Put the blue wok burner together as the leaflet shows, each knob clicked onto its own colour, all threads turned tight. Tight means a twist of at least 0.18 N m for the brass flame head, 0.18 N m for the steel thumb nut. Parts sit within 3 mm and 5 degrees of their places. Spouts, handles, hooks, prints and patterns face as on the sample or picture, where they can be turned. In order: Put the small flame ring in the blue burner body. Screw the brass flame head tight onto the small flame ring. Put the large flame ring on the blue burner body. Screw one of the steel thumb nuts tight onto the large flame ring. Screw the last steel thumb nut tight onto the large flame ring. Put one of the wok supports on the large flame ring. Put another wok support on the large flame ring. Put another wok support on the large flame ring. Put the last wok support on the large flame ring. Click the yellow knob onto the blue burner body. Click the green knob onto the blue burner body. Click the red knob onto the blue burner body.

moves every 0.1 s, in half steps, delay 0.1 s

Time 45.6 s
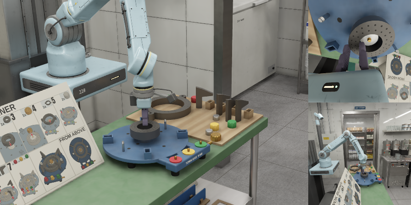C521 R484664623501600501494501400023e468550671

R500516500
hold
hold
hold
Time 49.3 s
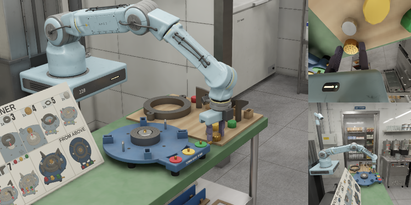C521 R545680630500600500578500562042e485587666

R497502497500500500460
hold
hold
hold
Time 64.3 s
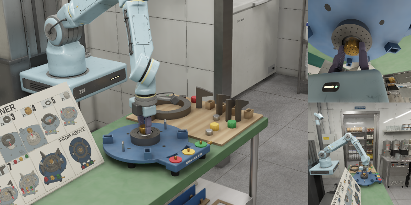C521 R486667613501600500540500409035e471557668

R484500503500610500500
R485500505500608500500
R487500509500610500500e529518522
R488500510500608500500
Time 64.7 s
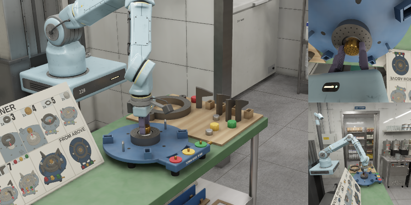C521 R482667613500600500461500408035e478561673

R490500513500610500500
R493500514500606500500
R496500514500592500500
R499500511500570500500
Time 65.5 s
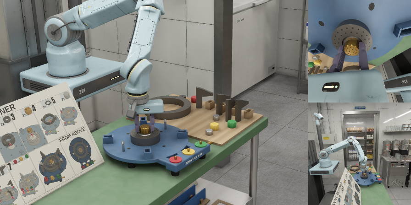C521 R480667617500600500400500498035e488569682

R500500500500500500510
R500500500500500500507
hold
hold
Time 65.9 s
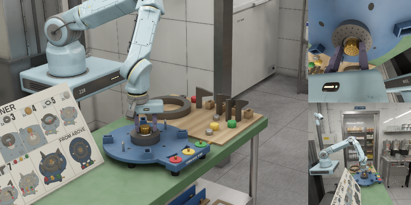C521 R480667616500600500400500499042e488569682

R502500499500490500500
R498500494500464500500
R495500488502436499500
R500500484502412499500
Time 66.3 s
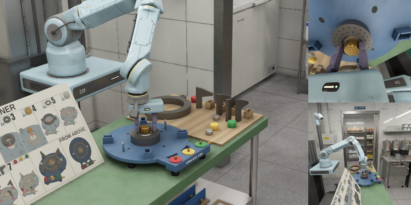C521 R479667616500600500402500482042e487568681

R506500482500396500500
R511500485500392500500
R514500488500390500500
R518500490500390500500
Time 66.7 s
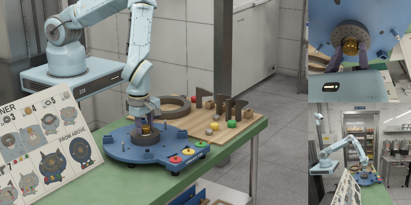C521 R481667613500600500442501418042e480563674

R519500494500394500500
R520500499500390500500
R518500503500390500500
R519500507500390500500
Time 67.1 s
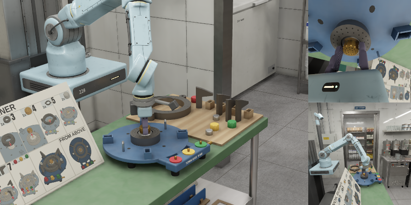C521 R485667612500600500520500402042e473559669

R518500509500394500500
R514500514500390500500
R511500517501390502500
R507500518501390502500
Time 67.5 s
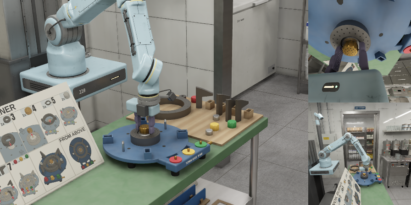C521 R488667614500600500585500448042e467556665

R504500517500392500500
R500500521500390500500
R497500521500392500500
R493500519500392500500
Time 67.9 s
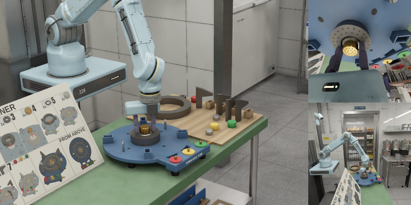C521 R489667618500600500596500527042e461553662

R487500516500392500500
R485500513500390500500
R482500510500392500500
R482500507501392502500
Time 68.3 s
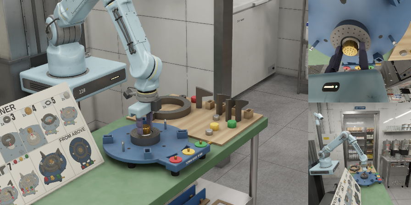C521 R486667621500600500547500589042e453551658

R481500503500392500500
R480500498502390499500
R479500494502392499500
R482500491500392500500
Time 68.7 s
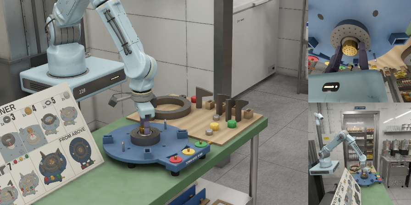C521 R482667621501600500467500594042e443551652

R485500489500392500500
R487500485500394500500
R490500482500396500500
R496500483500396500500
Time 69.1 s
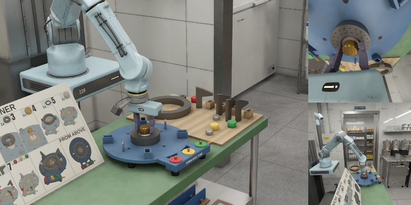C521 R479666619500600500409500542042e434553647

R499502483500396500500e460530471
R504500483500410500500e460534471
R508500488500424500500e472530476
R509500495500456500500e488514489
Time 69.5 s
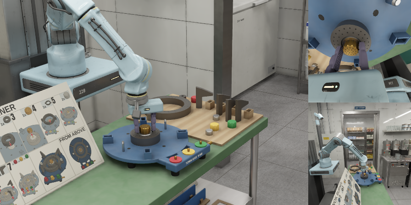C521 R479666615500600500404500472042e425559641

R504500499500482500500e499506496
hold
hold
R500500500502502499460
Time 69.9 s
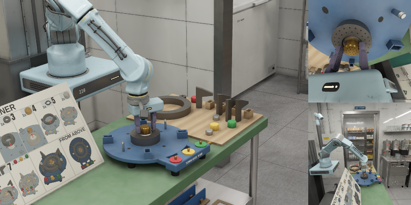C521 R480666615500600500409500459042e424561640

R500500500502502499460
R501500502500502500460
R501502502500500500465
R501500502500500500500
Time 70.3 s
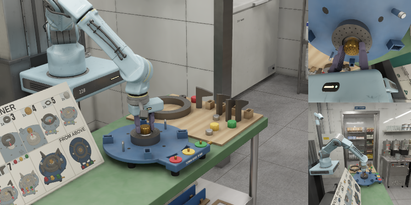C521 R480666615501600500409500459035e424561640

hold
R501502502500504500500
R498502504500526500500
R499502508500554500500
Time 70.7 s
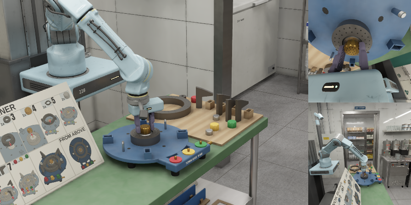C521 R480666615501600500407501462035e424561640

R499502511500580500500e535474523
R502502514500594500500e543470529
R503502516500604500500
R507502515500606500500
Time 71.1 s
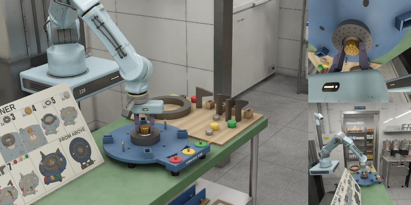C521 R480666617501600500402501522035e429557644

R509502513500610500500
R512502511500610500500
R513502510500606500500
R515502505500606500500
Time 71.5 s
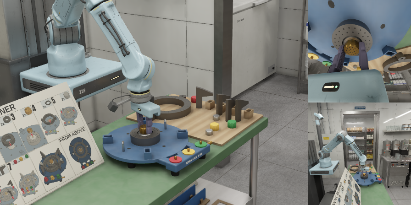C521 R482667620501600500449500586035e438553649

R515502503500606500500
R516502500500606500500
R516502497500606500500
R513502494500606500500
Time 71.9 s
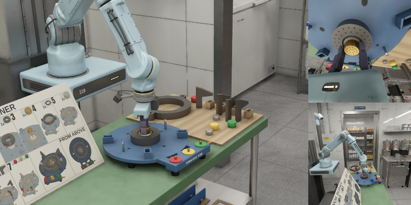C521 R485667621500600500527500596035e447551654

R512502492500606500500
R509502489500606500500
R508502488500608500500
R504502486500606500500
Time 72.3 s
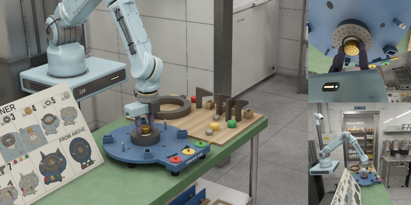C521 R488667619500600500587500548035e455552659

R501502486500608500500
R498502486500608500500
R495500485500610500500
R492500488500606500500
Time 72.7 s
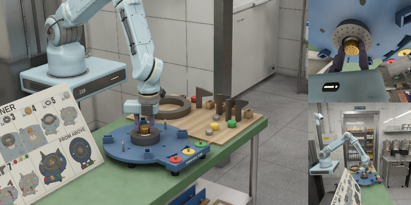C521 R488667615500600500596500470035e463554663

R490500488500608500500
R488500492500606500500
R486500493500608500500e526512515
R485500497500606500500e524512516
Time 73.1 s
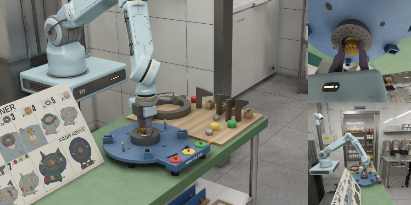C521 R486667613500600500545500411035e470557667

R484500500500606500500e528514521
R484500503500608500500e531514524
R485500505500606500500e532516525
R487500509500606500500e533518527
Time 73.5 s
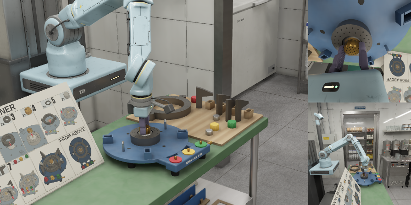C521 R483667613501600501466501406035e475560671

R489500509500598500500e531516527
R492500509500588500500
R495500510500572500500
R497500508500558500500
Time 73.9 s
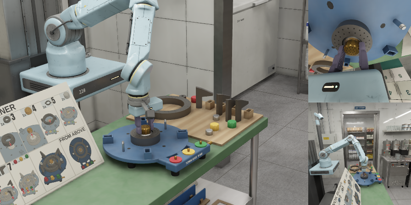C521 R480667614501600500414501448035e482564676

R497500508500546500500
R498500507500540500500
R501500504500528500500
hold
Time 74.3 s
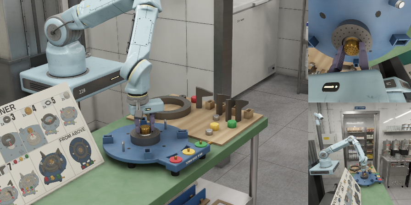C521 R480667616501600500403500476035e485566679

hold
R501502502500502500510
R501502502500502500507
hold
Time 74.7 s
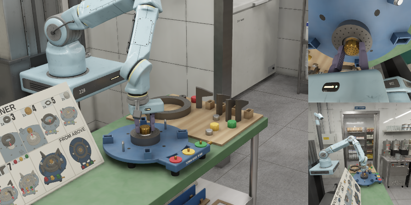C521 R480667616500600500402500479039e486567680

hold
R501500502
R498486501
R497468500
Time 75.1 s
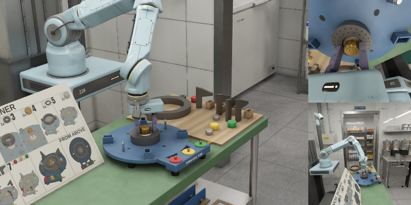C521 R480667616500600500402500480042e486567680

R497444500
R498428501
R507412518503498500500
R514404535501496502492
